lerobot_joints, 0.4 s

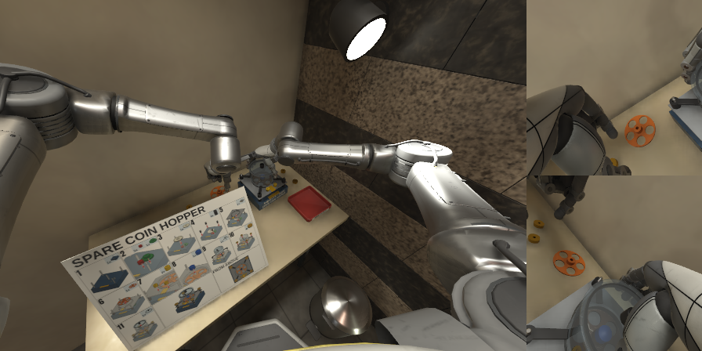R joints 63 50 -70 104 61 -50 26, 685 -101 130, 0 0 -100, 70 72 -1, 104, tips 9 -12 131, 25 117 131, 7 112 135, -11 111 131. L joints 98 36 -98 98 -115 81 -63, 610 58 164, -1 0 -100, -87 -48 1, 24, tips 14 -23 134, 17 -79 136, 6 -47 80, -11 -43 71. Torso joints 765. Base. Head -10 44. Camera 137 -15 647, 71 -12 -70, -17 -99 0
{"right_j1.pos": 63.2, "right_j2.pos": 49.7, "right_j3.pos": -69.8, "right_j4.pos": 103.9, "right_j5.pos": 60.6, "right_j6.pos": -50.1, "right_j7.pos": 26.3, "right_grip.pos": 100, "right_thumb_x.pos": 8.7, "right_thumb_y.pos": -12.0, "right_thumb_z.pos": 130.6, "right_index_x.pos": 25.4, "right_index_y.pos": 117.4, "right_index_z.pos": 130.8, "right_middle_x.pos": 6.6, "right_middle_y.pos": 112.2, "right_middle_z.pos": 135.2, "right_ring_x.pos": -11.2, "right_ring_y.pos": 111.3, "right_ring_z.pos": 131.4, "left_j1.pos": 98.0, "left_j2.pos": 36.3, "left_j3.pos": -98.0, "left_j4.pos": 98.2, "left_j5.pos": -115.1, "left_j6.pos": 80.8, "left_j7.pos": -63.5, "left_grip.pos": 23, "left_thumb_x.pos": 14.0, "left_thumb_y.pos": -22.8, "left_thumb_z.pos": 133.8, "left_index_x.pos": 16.5, "left_index_y.pos": -78.5, "left_index_z.pos": 135.5, "left_middle_x.pos": 6.3, "left_middle_y.pos": -46.7, "left_middle_z.pos": 79.8, "left_ring_x.pos": -10.7, "left_ring_y.pos": -43.5, "left_ring_z.pos": 71.2, "t1.pos": 765.1, "forward.pos": 0.0, "left.pos": 0.0, "turn_left.pos": 0.0, "pan.pos": -9.6, "tilt.pos": 44.0}

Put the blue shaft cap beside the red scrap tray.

{"right_j1.pos": 64.7, "right_j2.pos": 50.6, "right_j3.pos": -70.1, "right_j4.pos": 104.9, "right_j5.pos": 61.6, "right_j6.pos": -50.2, "right_j7.pos": 27.0, "right_grip.pos": 91, "right_thumb_x.pos": 3.7, "right_thumb_y.pos": -1.1, "right_thumb_z.pos": 131.5, "right_index_x.pos": 24.1, "right_index_y.pos": 104.2, "right_index_z.pos": 134.6, "right_middle_x.pos": 6.5, "right_middle_y.pos": 100.6, "right_middle_z.pos": 135.9, "right_ring_x.pos": -11.0, "right_ring_y.pos": 111.8, "right_ring_z.pos": 131.5, "left_j1.pos": 98.0, "left_j2.pos": 36.3, "left_j3.pos": -98.0, "left_j4.pos": 98.3, "left_j5.pos": -115.1, "left_j6.pos": 80.8, "left_j7.pos": -63.4, "left_grip.pos": 23, "left_thumb_x.pos": 14.2, "left_thumb_y.pos": -23.0, "left_thumb_z.pos": 133.8, "left_index_x.pos": 16.6, "left_index_y.pos": -79.1, "left_index_z.pos": 135.4, "left_middle_x.pos": 6.9, "left_middle_y.pos": -46.7, "left_middle_z.pos": 79.1, "left_ring_x.pos": -10.3, "left_ring_y.pos": -43.7, "left_ring_z.pos": 70.9, "t1.pos": 765.1, "forward.pos": 0.1, "left.pos": 0.1, "turn_left.pos": 0.0, "pan.pos": -9.7, "tilt.pos": 44.1}
